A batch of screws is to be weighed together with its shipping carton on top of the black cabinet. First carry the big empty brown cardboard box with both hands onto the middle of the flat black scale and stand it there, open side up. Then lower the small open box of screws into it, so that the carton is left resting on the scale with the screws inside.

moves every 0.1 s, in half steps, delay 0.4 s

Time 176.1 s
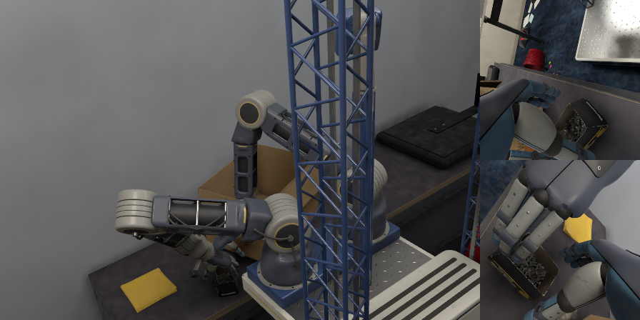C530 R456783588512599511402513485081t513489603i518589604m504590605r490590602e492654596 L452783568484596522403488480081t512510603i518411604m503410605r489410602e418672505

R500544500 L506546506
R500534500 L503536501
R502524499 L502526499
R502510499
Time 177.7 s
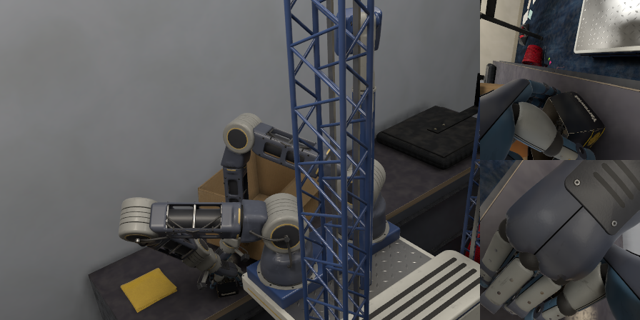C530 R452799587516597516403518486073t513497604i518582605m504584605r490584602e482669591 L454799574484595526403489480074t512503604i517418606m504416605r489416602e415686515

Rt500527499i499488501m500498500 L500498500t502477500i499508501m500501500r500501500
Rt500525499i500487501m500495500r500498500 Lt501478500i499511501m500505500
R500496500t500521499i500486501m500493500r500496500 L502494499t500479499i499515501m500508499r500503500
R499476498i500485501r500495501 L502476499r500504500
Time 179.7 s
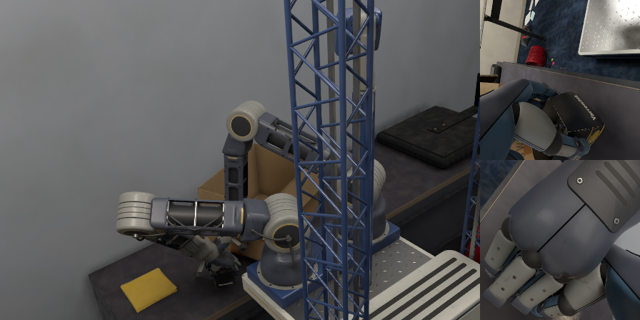C530 R451788587515598516403518485065t512503604i518580605m504581605r490580602e486658589 L453787573484595526403489480063t513497605i518421605m504422605r490424602e416677510

R494406513 L497406514
R495394518501498497500 L499396517498498501500
R497390521 L502392522498496501500
R499390524502498499500 L505390527501496502500
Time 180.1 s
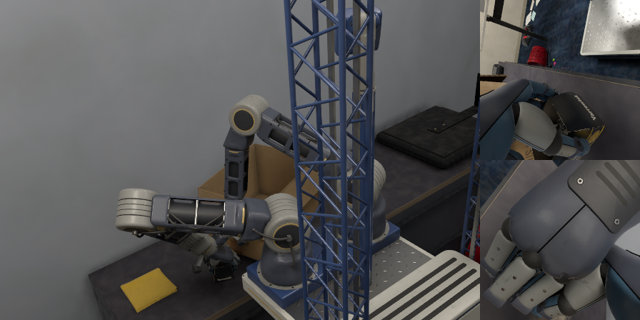C530 R450778588515598516403517485065t513503604i518580605m504581605r490580602e490650588 L453778575484595526403489480063t513497605i518421605m504422605r490424602e418671506

R502392529500496500500 L509392530501496502500
R507394533 L514396536498496501500
R511398543501496497500 L518400543498496501500
R516404551 L524406553501496502500
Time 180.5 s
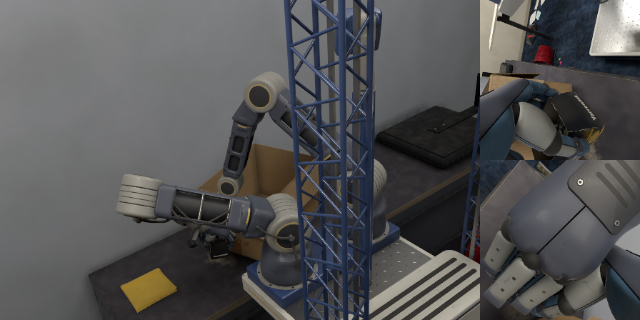C530 R449756592515598516403518483065t512502604i518579605m504580605r490580602e505633588 L452755579483595525403489477062t513497605i518421605m504422605r490424602e424657501

R522410562502496499500 L531414563501496502500
R533426571502496499500 L540428574500496500500
R541442580500496500500 L548446583498494501500
R547466586499496498500 L554468589499494503500
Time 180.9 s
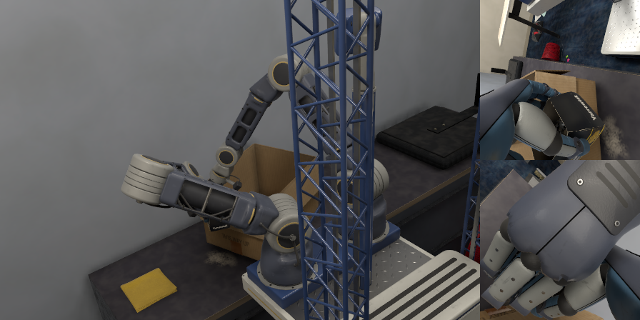C530 R452735601515598517404518479065t513502604i518579606m504580605r490580602e523624593 L455734589482595525404489474063t513497604i518422605m504423605r490424602e431645503

R552486590501496497500 L559488593501496502500
R552502590501494497500e544520543 L560506595501496502500
R554514589502494499500 L561518592499494503500
R554530584502496499500 L559532588499494503500
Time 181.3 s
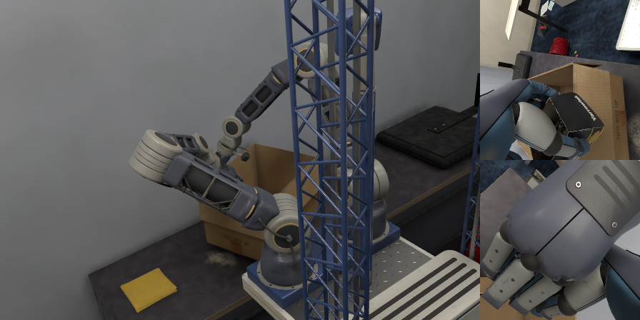C530 R460723618513598517405517476065t513502604i518579606m504580605r490580602e539622601 L464722606481595524405489470063t513497604i518422605m504423605r490424602e435638518

R550544579501496497500 L557548582500496500500
R544560569501494497500 L551564572500496500500
R540574560502494499500 L545576564501494502500t497480499
R534584550502496499500 L538588552499494503500
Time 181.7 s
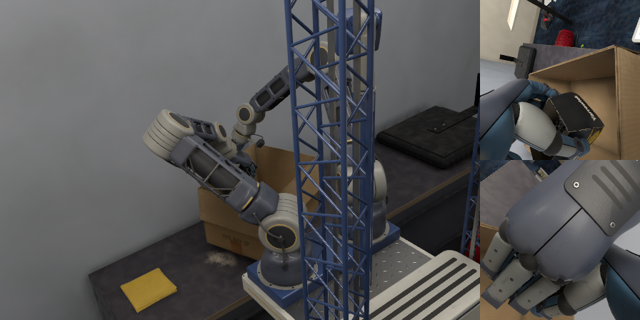C530 R472727638513598518406517472065t513502604i518579606m503580605r490580602e549628612 L476726625480595523407489466062t513497604i518422605m504423605r490424602e440638541

R527592539502496499500 L531596542499496503500
R524598530501496497500 L526602533501496502500
R521602525501496497500 L524606527501496502500
R518602521502496499500 L521606525499496503500
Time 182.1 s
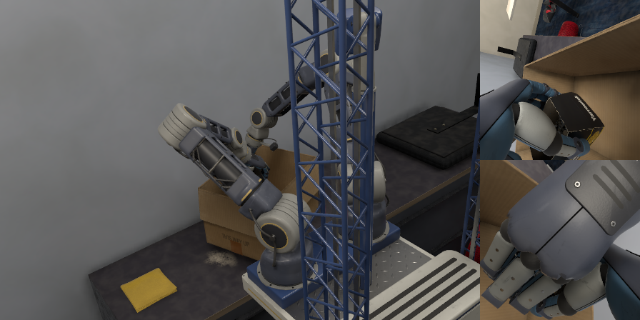C530 R481742652512598519407518468065t513503604i518579606m503580605r490580602e554641625 L485742639480595522408489462062t513497604i518422605m504423605r490424602e445646561

R516602518502496499500 L518604521499496503500
R514598515 L516600518
R512590511 L513594513
R510576508502498499500 L509578511
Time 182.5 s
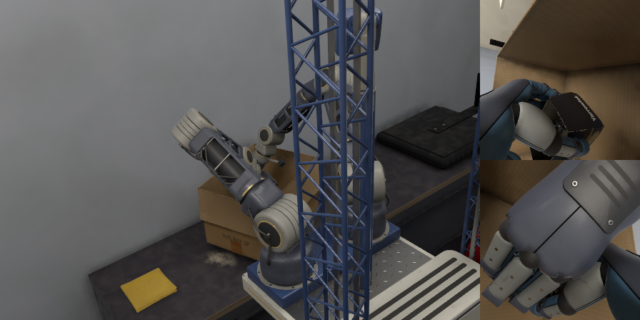C530 R485765658511598519408518465065t513503604i518580606m503580605r490580602e555658635 L490765646479595522410489459062t513497604i518422605m504423605r490424602e450658577

R505562504t500519499r500496500 L506564506498498501500
R503544501 L504548502
R502528499 L501532502
R501512497 L500516500
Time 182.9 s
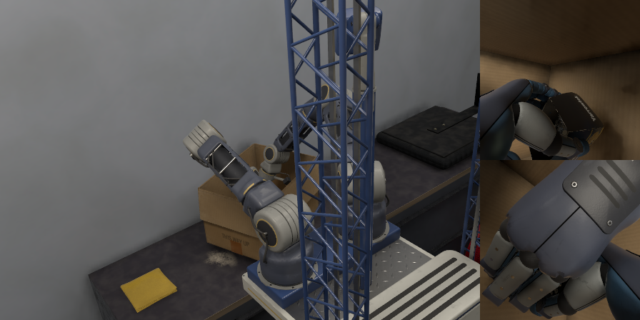C530 R488785661511598519409518463064t514503605i518580606m503580605r489580602e554674641 L493785649478595522410489458062t512497604i518422605m504423605r490424602e454673586

hold
hold
hold
hold
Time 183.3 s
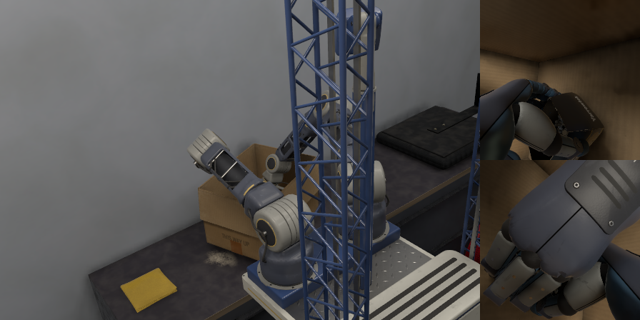C530 R488792662511597519409518463064t513504604i517580605m503580605r489580602e554680642 L494792650478595521410489457062t512497604i518422605m504422605r490424602e455679588

hold
hold
Rt499517500i500488501 L499500498t499482500i499512501m501504501r500503500
R499498498t500507500i500495500m500498500r500498500 L499502498t499492500i500505500m501502500r500501500
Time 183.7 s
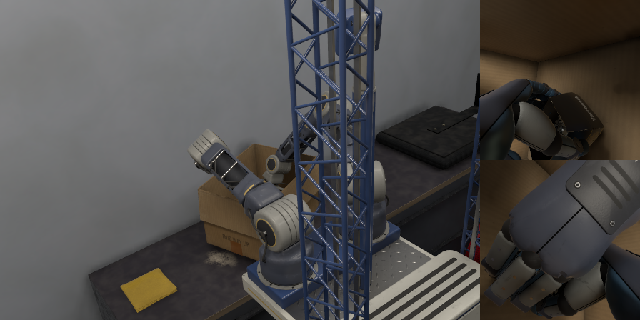C530 R488792662511597520409518463064t513504604i517580605m503580605r489580602e554681642 L494792650478595521410489457062t512497604i518422605m504422605r490424602e455679588

Rt500499500i500501500m500501500r500501500 Lt500501500i500499500m500499500r500499500
Rt500498500i500502500m500503500r500503500 Lt500503500i500498500m500498500r500497500
R501496497t500496500i500502501m500504500r500504500 Lt500504500i500496500m500496500r500496500
R501494497t501488499i500505500m500508500r500506500 L501496497t500511499i500490499m500490500r500487500
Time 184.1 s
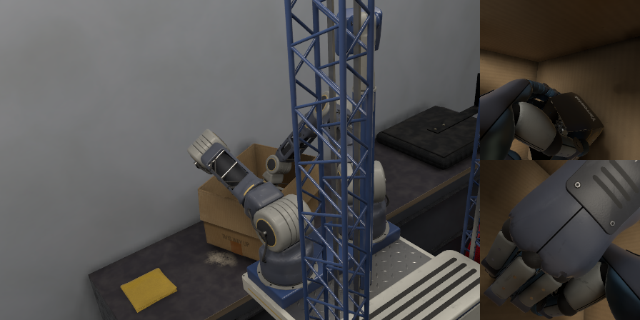C530 R488793662511597520409518463065t513503604i518580605m503581605r489580602e554681642 L493792650478595521410489457063t512497604i517421605m504422605r490424602e455680588

R501476497499500498500t501487498i500506499r500505500 L501476497499502503500t501512498i500492499m500489500r500489500
R500454496m500504500r500505500 L498452497t501508498m500492500
R496430493t499498500 L496430493500502500500t501502499m500498500
R491414489500502500500 L492414488
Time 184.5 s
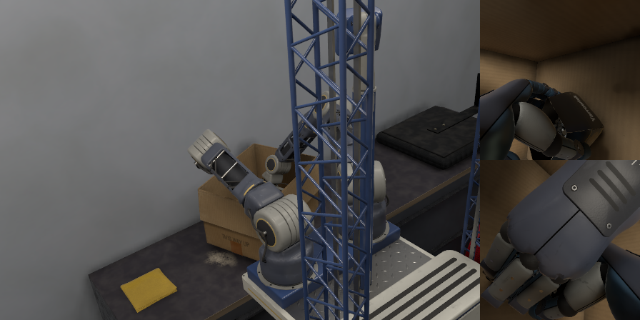C530 R488792662511597520409518463076t513496604i518584606m503586605r489585602e553680642 L493793649478595521410489457076t512504604i518415605m504417605r490417602e455679589

R489406486 L490404485500502500500
R487402482500504500500 L487402482500504500500
R484400479 L484400479500504500500
R483402477499504498500 L483400477500504500500
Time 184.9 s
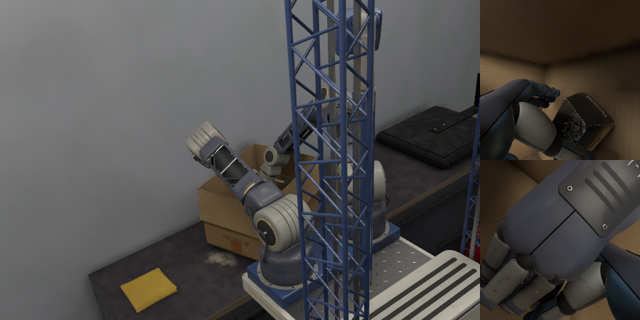C530 R487779660512597519409518463081t513488603i518589604m503590605r489590602e554669639 L492779648478595521410488458081t513511603i518410604m504410605r490410602e454668584

R483404477497504499500 L482402476500504500500
R482404476498504501500 L482404476500504500500
R490404480500504500500 L487404480
R497408488 L492404484499502498500
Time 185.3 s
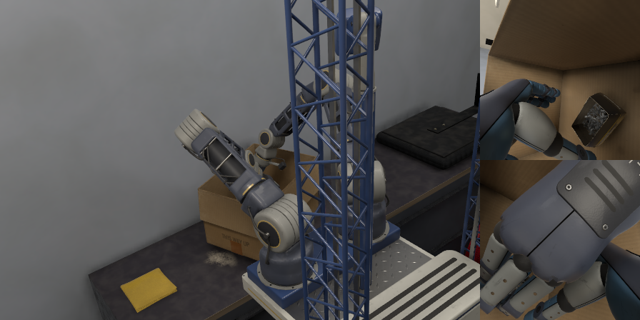C530 R484757656513597519408519466081t513489603i518589604m503590605r489590602e554652632 L489758644478595522409488461081t513511603i518410604m504410605r490410602e449654573

R507416496 L493412485
R512424500 L491424486
R515436502 L492438488
R513450501 L492450488
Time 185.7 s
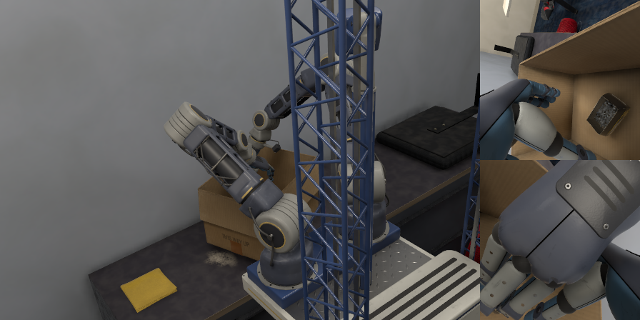C530 R481737653513597518407519468081t513489603i518589604m503590605r489590602e556639623 L486737640479595522408488463081t513511603i518410604m504410605r490410602e446643560

R507472500 L496472493
R504490500
hold
L501498497
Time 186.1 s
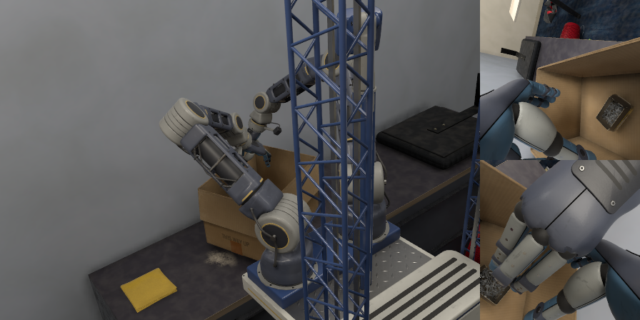C530 R484723653513597518407519468081t513489603i518589604m503590605r489590602e560632617 L484723637479595522408488463081t513511603i518410604m504410605r490410602e446638551

hold
hold
hold
hold
hold
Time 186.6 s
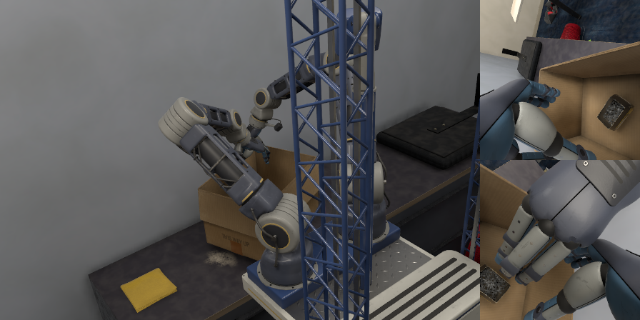C530 R484722653513597518407519468081t513489603i518589604m503590605r489590602e560632617 L484722637479595522408489463081t513511603i518410604m504410605r490410602e446637551

L499498498
hold
hold
hold
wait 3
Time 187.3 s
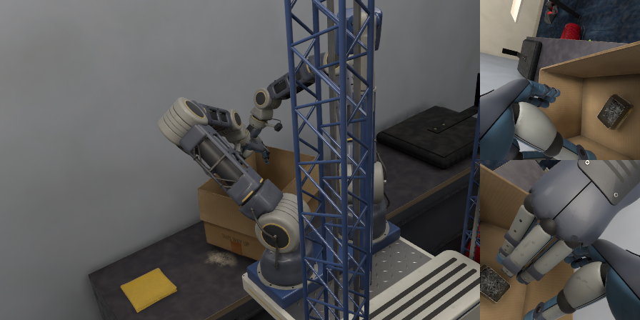C530 R484722653513597518407519468081t513489603i518589604m503590605r489590602e560632617 L484722637479595522408489463081t513511603i518410604m504410605r490410602e446637551

hold
hold
hold
hold
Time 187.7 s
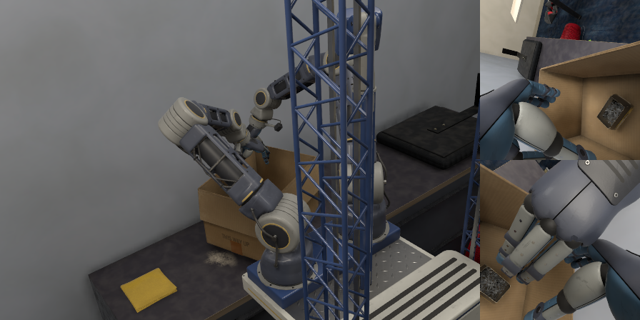C530 R484722653513597518407519468081t513489603i518589604m503590605r489590602e560632617 L484722637479595522408489463081t513511603i518410604m504410605r490410602e446637551

hold
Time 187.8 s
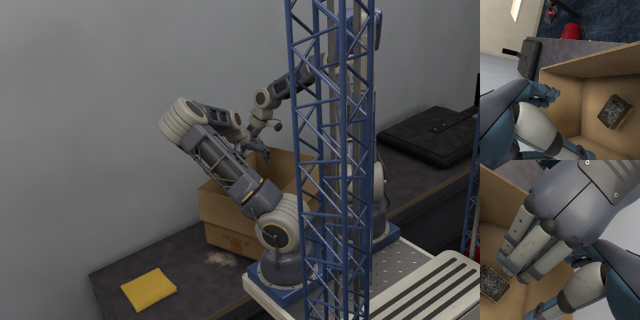C530 R484722653513597518407519468081t513489603i518589604m503590605r489590602e560632617 L484722637479595522408489463081t513511603i518410604m504410605r490410602e446637551

hold
hold
hold
hold
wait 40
done
